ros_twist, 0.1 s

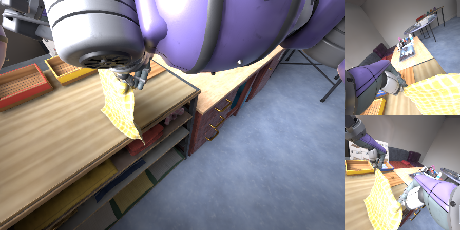R 473 101 220, 16 23 -96, 97 -20 11, 0, tips 10 51 121, 21 45 124, 1 55 128, -13 47 121. L 609 229 220, 7 -12 -99, -86 50 -12, 0, tips 10 -49 122, 22 -48 125, 1 -53 127, -12 -46 122. Base. Head 0 50. Camera 197 0 434, 64 0 -77, 0 -100 0

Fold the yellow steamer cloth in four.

right_twist: {linear: {x: -0.055, y: 0.061, z: 0.072}, angular: {x: 0.00, y: -0.09, z: -0.01}}
right_gripper: {position: 0.000}
right_thumb: {thumb_x: 0.000, thumb_y: 0.000, thumb_z: 0.000}
right_index: {index_x: 0.000, index_y: 0.000, index_z: 0.000}
right_middle: {middle_x: 0.000, middle_y: 0.000, middle_z: 0.000}
right_ring: {ring_x: 0.000, ring_y: 0.000, ring_z: 0.000}
left_twist: {linear: {x: -0.053, y: 0.059, z: 0.071}, angular: {x: -0.03, y: -0.05, z: 0.00}}
left_gripper: {position: 0.000}
left_thumb: {thumb_x: 0.000, thumb_y: 0.000, thumb_z: 0.000}
left_index: {index_x: 0.000, index_y: 0.000, index_z: 0.000}
left_middle: {middle_x: 0.000, middle_y: 0.000, middle_z: 0.000}
left_ring: {ring_x: 0.000, ring_y: 0.000, ring_z: 0.000}
cmd_vel: {linear: {x: 0.000, y: 0.000}, angular: {z: 0.00}}
head: {pan: 0.00, tilt: 0.00}
